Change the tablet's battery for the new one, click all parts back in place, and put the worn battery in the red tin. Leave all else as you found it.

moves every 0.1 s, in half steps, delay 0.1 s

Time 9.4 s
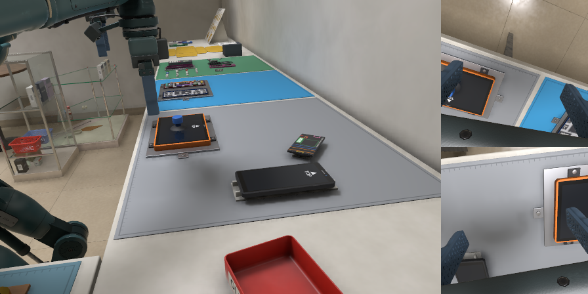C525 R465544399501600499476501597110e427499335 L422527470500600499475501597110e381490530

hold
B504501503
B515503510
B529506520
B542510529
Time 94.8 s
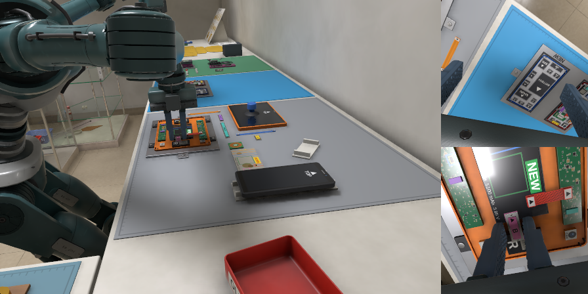C525 R471577431500600500599500512023e475511357 L449527515500600499454501589110e395489564

R502496501
R506480501
R517466501
R553470504
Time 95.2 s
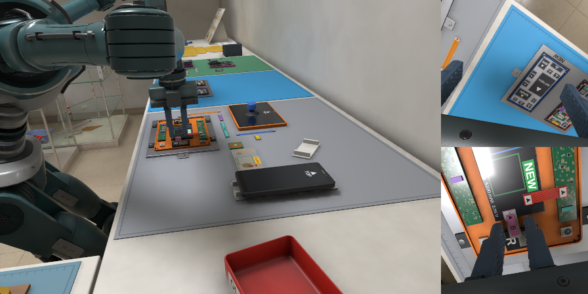C525 R472574431500600500599500512023e475510357 L449527515500600499454501589110e395489564

R586484509
R605494511
R608498510
R610500511e515492529
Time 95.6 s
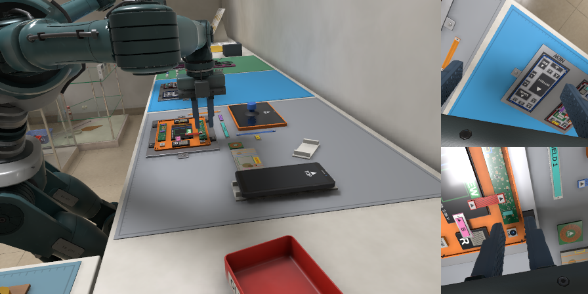C525 R491570433500600500599500512023e476509359 L449527515500600499454501589110e395489564

R610500511
R601502509
R591504509
R563512507
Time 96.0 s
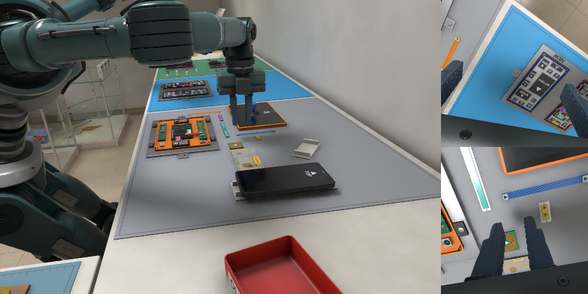C525 R514571434500600500599500512023e480508366 L449527515500600499454501589110e395489564

R533518504
R513514501
hold
hold
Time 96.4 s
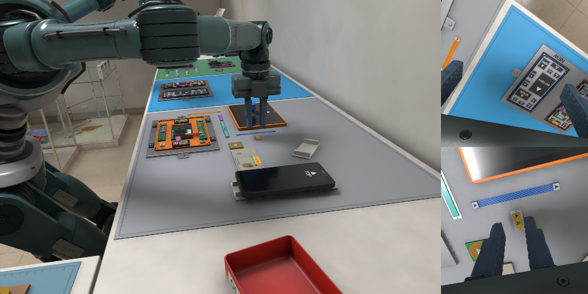C525 R521573435500600500599500512023e482510371 L449527515500600499454501589110e395489564

hold
R504512495502502501489
R506524492
R505528494
R502524496
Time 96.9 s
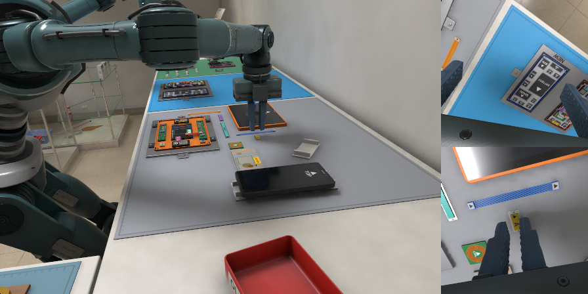C525 R522576434500600500599500511012e482511371 L449527515500600499454501589110e395489564

R500516500
R500512500
R500508500
R500504500
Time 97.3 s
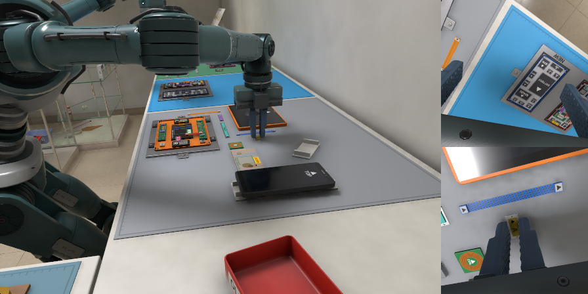C525 R522580433500600500599500511012e482512371 L449527515500600499454501589110e395489564

R500502500
R500502500500502500488
hold
R500502500500500500500
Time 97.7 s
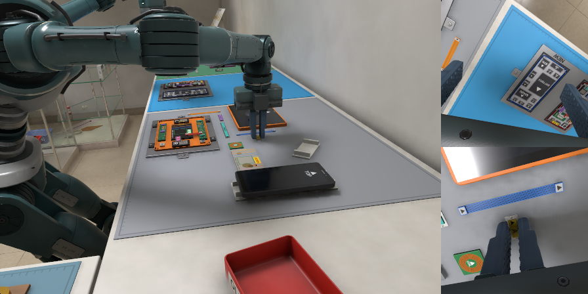C525 R522580433500600500599500510009e482512371 L449527515500600499454501589110e395489564

hold
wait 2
R500488500
R497470503
R480454511
